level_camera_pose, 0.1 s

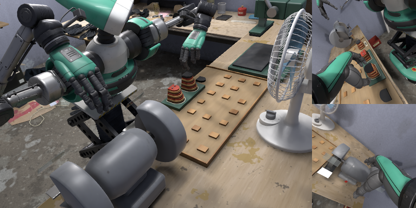R -196 346 556, 0 100 0, 79 1 -62, 96, tips 15 -12 123, 21 106 124, 4 106 125, -13 107 122, -28 104 102. L 88 506 1005, -2 100 -1, 62 2 79, 46, tips 15 -16 124, 24 -78 125, 6 -77 125, -10 -40 66, -21 -39 60. Base. Camera 637, -6 57 82, 99 11 0
R451587389500600500579501438096t500500500i500500500m500500500r500500500l500500500 L522627501498600499562502579046t500500500i500500500m500500500r500500500l500500500 B500500500

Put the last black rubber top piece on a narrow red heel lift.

R451587389499600500579501438096 L529631510498600499562502579047
